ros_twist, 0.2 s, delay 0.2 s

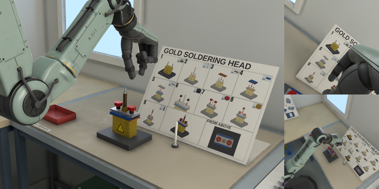R 575 115 1085, 5 1 -100, 99 16 5, 11, tips 19 35 149, 21 77 150, 8 53 90, -14 48 80. Camera -101 -682 1360, 63 71 -32, 76 -65 4

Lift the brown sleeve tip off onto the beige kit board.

twist: {linear: {x: -0.049, y: 0.035, z: -0.001}, angular: {x: 0.00, y: 0.00, z: 0.02}}
gripper: {position: 0.011}
thumb: {thumb_x: 0.000, thumb_y: 0.000, thumb_z: 0.000}
index: {index_x: 0.000, index_y: 0.000, index_z: 0.000}
middle: {middle_x: 0.000, middle_y: 0.000, middle_z: 0.000}
ring: {ring_x: 0.000, ring_y: 0.000, ring_z: 0.000}
